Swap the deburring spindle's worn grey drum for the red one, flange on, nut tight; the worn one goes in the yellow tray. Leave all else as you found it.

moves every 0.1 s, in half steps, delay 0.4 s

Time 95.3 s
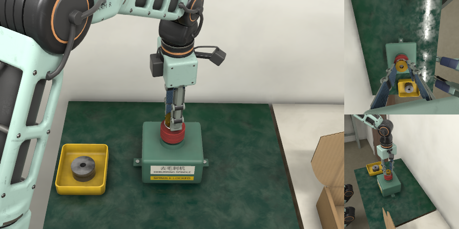C544 R506677434500600500523500403035e465569367

hold
hold
R499490502500500500518
R499468502
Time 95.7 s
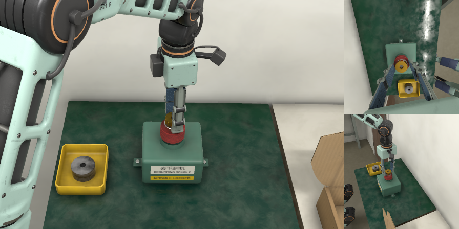C544 R506677434500600500523500403052e465569367

R497442497500480500500
R495418489500438500500
R485412473500406500500
R470428445498396500500
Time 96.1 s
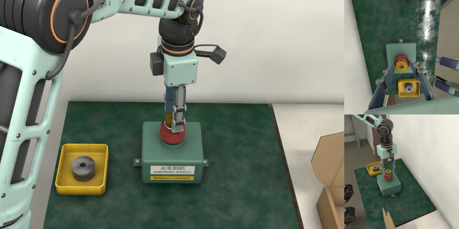C544 R506675434500600500523500403056e465569366

R460450429498414500500
R460466429498456500500
R470482445
R486494475498500500500
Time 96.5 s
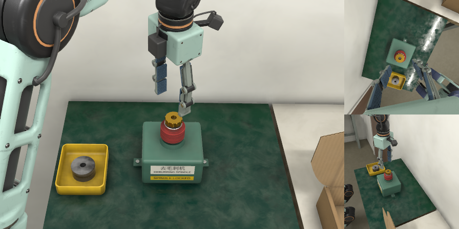C544 R504659430501600501567500426070e463564358

hold
hold
R500500500
hold
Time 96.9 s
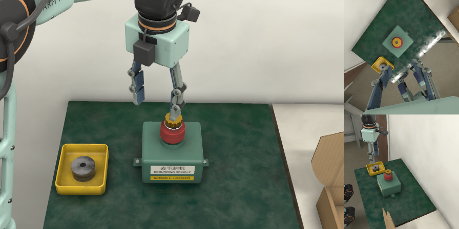C544 R496652417501600500586500449070e455557343

hold
hold
hold
hold
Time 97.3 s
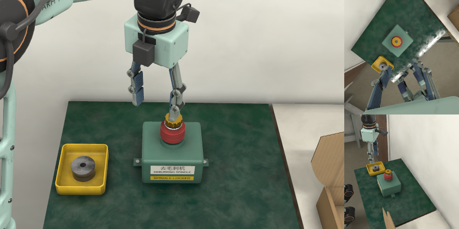C544 R496652417500600500586499449070e455557343

hold
hold
hold
hold
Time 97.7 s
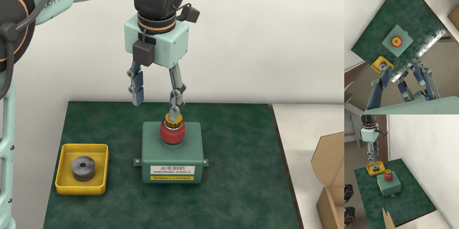C544 R496652417500600500586499449070e455557343

hold
hold
hold
hold
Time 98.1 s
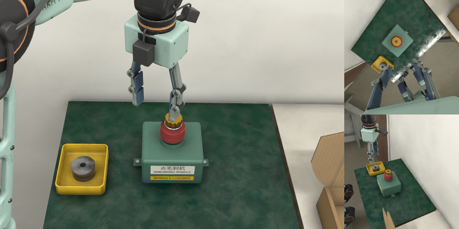C544 R496652417500600500586499449070e455557343

done
